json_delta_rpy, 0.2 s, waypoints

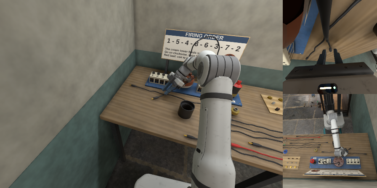R 637 141 53, -30 54 -78, -87 -49 0, 25. Base. Camera 5 167 599, 72 15 -68, 21 -98 0

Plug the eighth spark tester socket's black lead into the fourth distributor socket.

{"arm": {"position": {"x": -10.1, "y": 18.1, "z": -10.5}, "rotation": {"roll": 0.9, "pitch": 0.5, "yaw": 0.0}}, "base": {"forward": -0.1, "left": 0.0, "turn_left": 0.0}}
